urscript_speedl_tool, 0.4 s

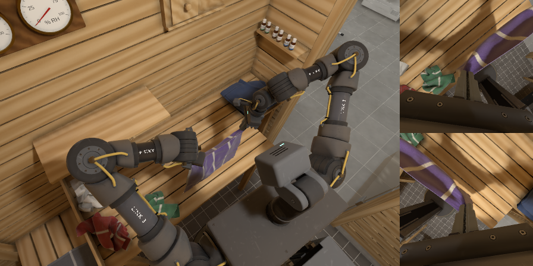R 206 833 559, -24 97 1, 1 0 100, 2. L -16 833 388, 7 97 24, 97 0 -25, 3. Base. Camera 1189, 2 85 53, 100 -2 0

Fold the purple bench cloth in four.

speedl(in_tool([0.000, 0.000, 0.000, 0.00, 0.00, 0.00]), a=5) # right
rq_move(255) # right
speedl(in_tool([0.000, 0.000, 0.000, 0.00, 0.00, 0.00]), a=5) # left
rq_move(253) # left
set_base([0.000, 0.000, 0.000])
